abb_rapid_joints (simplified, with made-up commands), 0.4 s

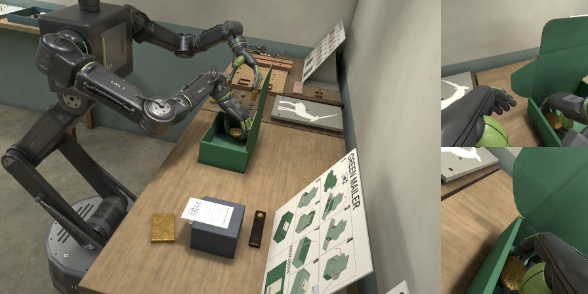R joints 67 5 -78 86 30 -89 78, 528 66 855, 1 1 -100, 100 -4 1, 45, tips 15 18 124, 22 78 126, 4 78 125, -12 70 121, -28 74 109. L joints 43 51 -24 106 78 -72 38, 508 203 991, -9 -57 -82, -99 14 1, 80, tips 15 1 124, 21 -94 125, 4 -94 125, -12 -94 122, -27 -96 107. Torso joints 383. Base. Camera 666 -1060 1507, -14 83 -54, 97 23 10
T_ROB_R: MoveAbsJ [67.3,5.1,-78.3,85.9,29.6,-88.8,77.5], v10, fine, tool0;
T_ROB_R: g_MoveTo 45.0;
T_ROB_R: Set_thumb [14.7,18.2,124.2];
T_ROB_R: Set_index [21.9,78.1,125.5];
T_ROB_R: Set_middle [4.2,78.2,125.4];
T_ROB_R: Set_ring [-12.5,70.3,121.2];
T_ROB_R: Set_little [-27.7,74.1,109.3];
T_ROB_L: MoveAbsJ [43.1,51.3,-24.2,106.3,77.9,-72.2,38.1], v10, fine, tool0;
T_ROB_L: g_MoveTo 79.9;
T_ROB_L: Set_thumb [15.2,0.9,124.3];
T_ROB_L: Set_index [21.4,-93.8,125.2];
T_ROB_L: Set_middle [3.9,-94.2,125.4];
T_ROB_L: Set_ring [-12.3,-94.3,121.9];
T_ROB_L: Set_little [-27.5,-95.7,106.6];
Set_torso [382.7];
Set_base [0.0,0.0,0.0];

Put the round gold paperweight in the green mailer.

T_ROB_R: MoveAbsJ [65.7,5.1,-79.6,84.8,28.0,-86.8,78.3], v50, fine, tool0;
T_ROB_R: g_MoveTo 30.1;
T_ROB_R: Set_thumb [16.8,44.9,117.4];
T_ROB_R: Set_index [20.9,62.7,122.7];
T_ROB_R: Set_middle [4.6,68.4,123.1];
T_ROB_R: Set_ring [-12.4,70.1,121.0];
T_ROB_R: Set_little [-27.7,73.9,109.3];
T_ROB_L: MoveAbsJ [43.1,51.3,-24.2,106.2,77.9,-72.2,38.0], v10, fine, tool0;
T_ROB_L: Set_thumb [15.3,0.8,124.4];
T_ROB_L: Set_index [21.4,-94.0,125.2];
T_ROB_L: Set_middle [4.0,-94.4,125.4];
T_ROB_L: Set_ring [-12.2,-94.1,121.7];
T_ROB_L: Set_little [-27.3,-95.4,106.3];
Set_base [0.1,0.0,0.0];
